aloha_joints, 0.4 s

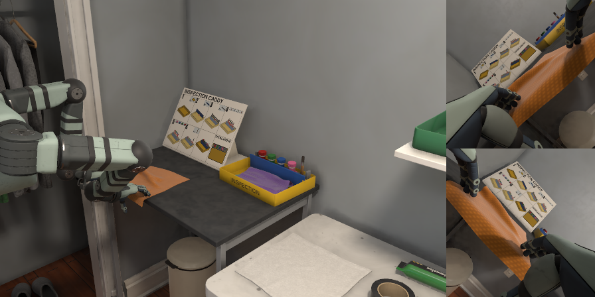R joints 79 11 47 105 -8 80 -53, 473 16 -7, 43 13 -90, 90 6 44, 81, tips 12 -10 103, 18 89 104, 4 84 105, -10 90 102. L joints 99 -2 1 118 -2 82 4, 466 175 -9, 45 -9 -89, -89 -5 -45, 81, tips 12 11 103, 18 -89 104, 3 -86 105, -11 -90 102. Torso joints 780. Base. Camera -157 -1225 757, 60 70 -38, 76 -65 0
[1.732, -0.035, 0.020, 2.055, -0.028, 1.437, 0.072, 1.00, 0.012, 0.011, 0.103, 0.018, -0.089, 0.104, 0.003, -0.086, 0.105, -0.011, -0.090, 0.102, 1.373, 0.189, 0.813, 1.829, -0.137, 1.398, -0.932, 1.00, 0.012, -0.010, 0.103, 0.018, 0.089, 0.104, 0.004, 0.084, 0.105, -0.010, 0.090, 0.102, 0.780, 0.000, 0.000, 0.000]

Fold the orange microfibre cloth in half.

[1.740, -0.037, 0.014, 2.036, -0.032, 1.396, 0.078, 1.00, 0.013, 0.010, 0.103, 0.018, -0.089, 0.104, 0.003, -0.080, 0.107, -0.010, -0.089, 0.102, 1.354, 0.214, 0.856, 1.799, -0.110, 1.351, -0.953, 1.00, 0.012, -0.010, 0.103, 0.018, 0.089, 0.104, 0.003, 0.083, 0.107, -0.010, 0.089, 0.101, 0.780, 0.000, 0.000, 0.000]
